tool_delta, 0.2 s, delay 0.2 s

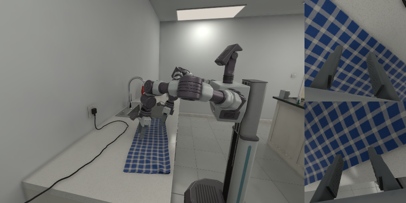R 76 412 904, -30 95 -5, 28 14 95, 50. L -69 412 748, -21 98 5, -34 -12 93, 50. Camera 1387, 0 26 97, 100 -1 0

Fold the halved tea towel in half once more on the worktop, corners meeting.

R483438515500505452500 L504588523505493544500
